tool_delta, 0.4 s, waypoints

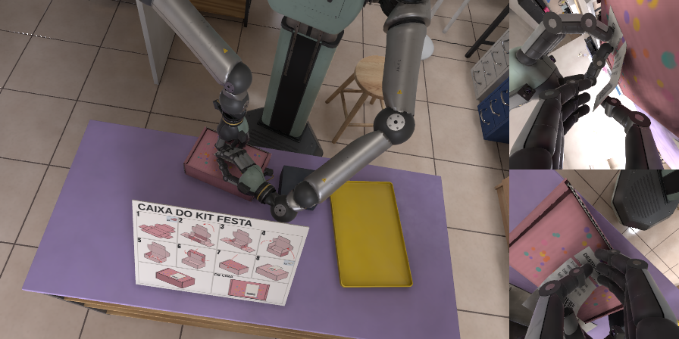R 26 990 573, 0 100 -1, 79 1 61, 4, tips 0 -11 143, 23 10 146, 0 11 145, -23 11 145. L 5 946 504, -73 7 68, -30 86 -42, 11, tips 0 15 145, 23 -13 147, 0 -13 147, -23 -13 146. Base. Camera 1899, 9 89 44, 99 -10 0

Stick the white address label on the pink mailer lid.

R501502509499501500496t500504499i500499500m500498500r500497500 L499501499500500500501t500500500i500500500m500501500r500500500 B500500500
